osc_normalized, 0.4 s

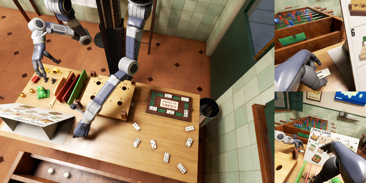R 330 -272 1054, 30 40 -87, 95 -23 22, 96, tips 15 -12 123, 21 106 124, 4 106 125, -13 107 122, -28 104 102. L 612 -119 815, -8 -46 -89, -99 17 0, 26, tips 15 -19 124, 15 -75 125, 6 -43 74, -10 -40 66, -21 -39 59. Base. Camera 833 253 1789, -48 -3 -88, -9 100 2

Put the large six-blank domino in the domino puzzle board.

[0.000, 0.000, 0.000, 0.000, 0.000, 0.000, -1.00, 0.000, 0.000, 0.000, 0.000, 0.000, 0.000, 0.000, 0.000, 0.000, 0.000, 0.000, 0.000, 0.000, 0.000, 0.000, -0.005, 0.005, -0.014, 0.000, 0.000, 0.000, 0.46, 0.000, 0.000, 0.000, 0.000, 0.000, 0.000, 0.000, 0.000, 0.000, 0.000, 0.000, 0.000, 0.000, 0.000, 0.000, 0.000, 0.000, 0.000]
